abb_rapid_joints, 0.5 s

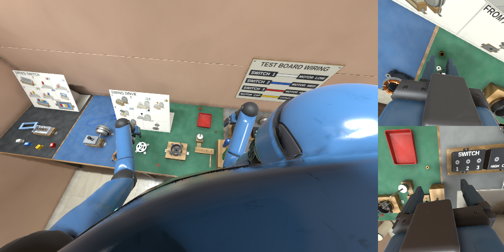R joints 42 -4 126 4 -110 -17, 346 -436 1048, 19 -8 -98, -40 -92 0, 94. L joints -4 21 67 2 -78 -11, 597 172 904, 17 -4 -98, -25 -97 0, 30. Torso joints 832. Base. Camera 90 -26 1740, 45 -19 -87, -39 -92 0
T_ROB_R: MoveAbsJ [42.2,-3.9,125.6,4.2,-110.3,-16.5], vmax, fine, tool0;
T_ROB_R: g_MoveTo 94.0;
T_ROB_L: MoveAbsJ [-4.1,20.9,67.4,1.8,-78.2,-10.6], vmax, fine, tool0;
T_ROB_L: g_MoveTo 29.9;
Set_torso [831.7];
Set_base [0.0,0.0,0.0];

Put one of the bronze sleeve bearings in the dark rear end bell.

T_ROB_R: MoveAbsJ [42.2,-4.0,125.7,4.2,-110.3,-16.6], vmax, fine, tool0;
T_ROB_L: MoveAbsJ [-4.4,24.5,54.3,1.9,-68.5,-10.6], vmax, fine, tool0;
